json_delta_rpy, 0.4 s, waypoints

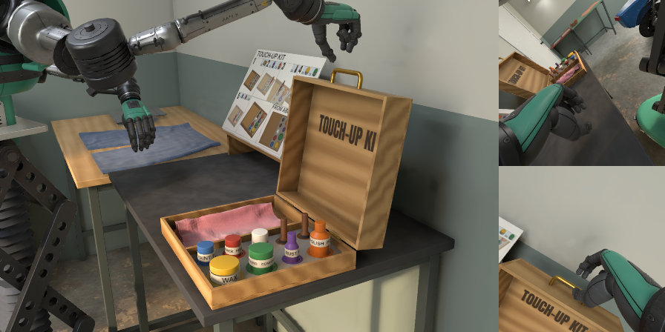R 444 -702 414, 49 6 -87, 85 -27 45, 26, tips 15 26 124, 23 68 126, 6 67 125, -10 40 66, -22 39 60. L 328 -102 134, -6 -13 -99, 39 91 -15, 27, tips 15 -26 124, 21 -68 125, 4 -67 125, -13 -68 121, -28 -70 109. Base. Camera -455 -1258 509, 70 64 -31, 66 -75 -3

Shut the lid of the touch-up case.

{"right": {"position": {"x": 32.2, "y": -0.2, "z": -52.2}, "rotation": {"roll": 0.4, "pitch": -0.1, "yaw": -0.4}, "thumb": {"thumb_x": -0.1, "thumb_y": -0.3, "thumb_z": 0.0}, "index": {"index_x": 0.0, "index_y": -0.1, "index_z": 0.0}, "middle": {"middle_x": 0.0, "middle_y": -0.5, "middle_z": -0.8}, "ring": {"ring_x": -0.1, "ring_y": 0.0, "ring_z": 0.1}, "little": {"little_x": 0.2, "little_y": 0.0, "little_z": 0.1}}, "left": {"position": {"x": -0.3, "y": 0.2, "z": 0.1}, "thumb": {"thumb_x": 0.7, "thumb_y": 0.4, "thumb_z": 0.0}, "index": {"index_x": 0.0, "index_y": 0.1, "index_z": 0.0}, "middle": {"middle_x": 0.0, "middle_y": -0.1, "middle_z": 0.0}, "ring": {"ring_x": 0.0, "ring_y": -0.5, "ring_z": -0.1}}}
